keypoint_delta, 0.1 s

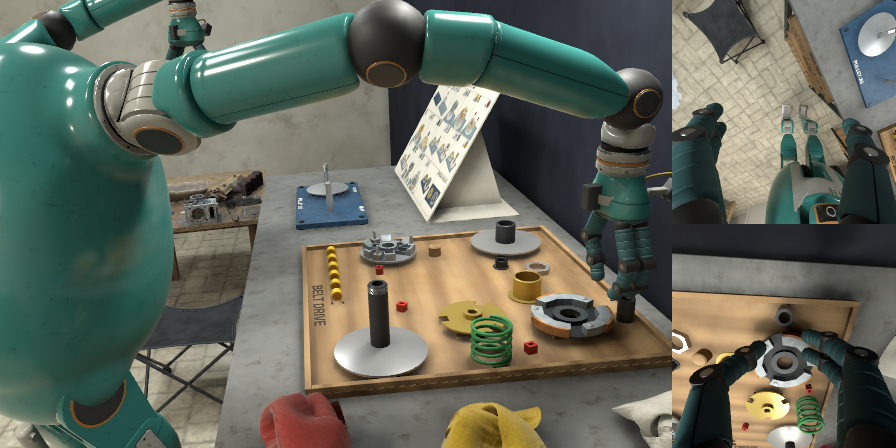R 336 368 739, -1 100 0, 16 1 -99, 39, tips 0 -28 146, 12 27 147, -12 28 146. L -334 157 1419, 0 100 0, 86 0 -52, 126, tips 0 75 145, 12 -74 147, -12 -74 147. Base. Camera 441, -2 34 94, 100 7 0

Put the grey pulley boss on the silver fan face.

R500500500516500504479499495t500500500i500501500m500500500 L500500500
